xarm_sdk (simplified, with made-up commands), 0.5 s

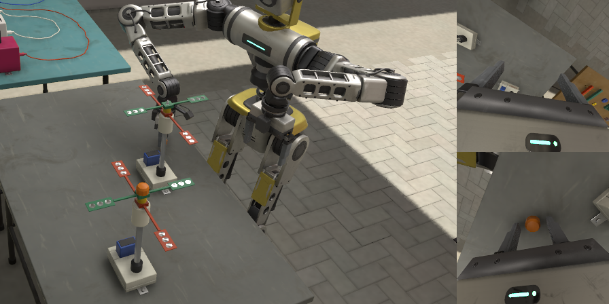R 293 -184 19, 0 -1 -100, 83 56 0, 54. L 400 300 319, 0 0 -100, 0 100 0, 110. Base. Camera 1427 948 1177, -65 -48 -59, -67 72 15
right.set_servo_cartesian([293.0, -184.5, 18.7, -179.7, 0.2, 123.9])
right.set_gripper_position(417)
left.set_servo_cartesian([399.8, 299.7, 319.4, 180.0, 0.1, -180.0])
left.set_gripper_position(850)
base.move(0.0, 0.0, 0.0)

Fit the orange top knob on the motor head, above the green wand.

right.set_servo_cartesian([292.9, -184.3, 15.5, -180.1, -0.1, 123.9])
right.set_gripper_position(146)
left.set_servo_cartesian([399.6, 299.7, 319.1, 180.0, 0.1, -180.0])
base.move(-0.2, 0.0, 0.0)
